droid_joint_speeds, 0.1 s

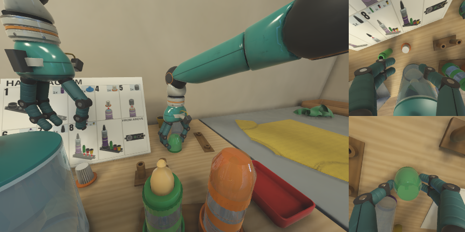R joints 91 19 -88 42 97 -73 -77, 589 -48 812, -1 2 -100, -46 89 2, 50, tips 0 -34 145, 12 33 146, -12 33 147. L joints 103 67 -90 107 -81 77 -40, 454 203 964, 1 2 -100, -18 -98 -2, 49, tips 0 34 146, 12 -32 147, -12 -32 147. Torso joints 474. Base. Head -5 21. Camera 200 -9 1065, 93 -9 -35, -10 -100 0

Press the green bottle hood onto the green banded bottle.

[0.00, 0.00, 0.00, 0.00, 0.00, 0.00, 0.00, 0.75, 0.000, 0.000, 0.000, 0.000, -0.013, -0.002, 0.000, -0.010, 0.000, 0.00, 0.00, 0.00, 0.00, 0.00, 0.00, 0.00, 0.60, 0.000, 0.000, 0.000, 0.000, 0.000, 0.000, 0.000, 0.000, 0.000, 0.000, 0.000, 0.000, 0.00, 0.00, 0.00]
